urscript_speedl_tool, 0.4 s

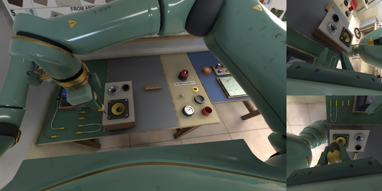R -163 321 165, 0 100 0, -35 0 94, 31. L -299 413 295, 72 67 -19, 27 -52 -81, 40. Base. Head -5 59. Camera 599, 0 86 51, 100 0 0

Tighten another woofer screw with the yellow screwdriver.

speedl(in_tool([-0.005, 0.004, 0.000, 0.00, 0.01, 2.06]), a=5) # right
rq_move(253) # right
speedl(in_tool([0.000, 0.000, 0.000, 0.00, 0.00, 0.00]), a=5) # left
rq_move(163) # left
set_base([0.000, 0.000, 0.000])
set_head([0.00, 0.00])
